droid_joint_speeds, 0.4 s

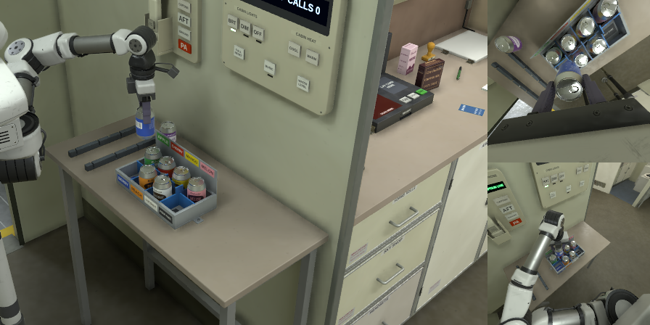R joints -70 107 65 116 64 104 146, 622 55 253, 1 1 -100, -31 -95 -1, 52. Torso joints 630. Base. Camera -73 -1359 1152, 49 67 -56, 82 -57 4

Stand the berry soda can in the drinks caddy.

[-0.27, -0.26, 0.20, 0.36, 0.27, -0.14, 0.25, 0.62, 0.003, 0.000, 0.000, 0.000]
